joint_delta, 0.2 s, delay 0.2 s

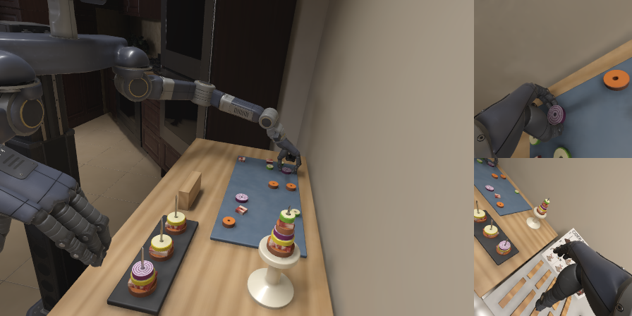R joints 76 82 -42 82 90 -102 -24, 442 -433 273, 0 1 -100, 88 48 0, 96, tips 15 -12 123, 21 106 124, 4 106 125, -13 107 122, -28 104 102. L joints 56 81 -94 54 70 -47 25, 642 474 27, 0 0 -100, -95 -32 0, 36, tips 15 -20 124, 24 -71 125, 7 -71 125, -10 -41 66, -21 -40 59. Torso joints 583. Base. Camera 717 -625 542, -24 88 -42, 94 32 12

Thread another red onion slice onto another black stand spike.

R500500500500500500500500 L511527518531505465510483t501491498i500505499m500505499r500500495l501500496 B500500500
